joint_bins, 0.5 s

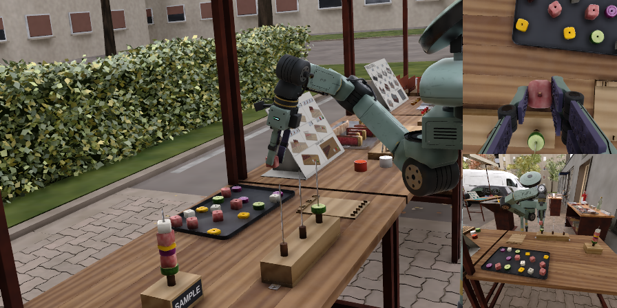R joints 38 118 -57 111 -68 104 80, 603 174 1051, 30 1 -95, 5 -100 0, 27. Torso joints 561. Base. Camera -79 1475 1437, 52 -82 -24, -86 -51 -9

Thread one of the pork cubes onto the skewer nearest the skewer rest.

131 146 170 144 169 144 173 0 129 128 128 128
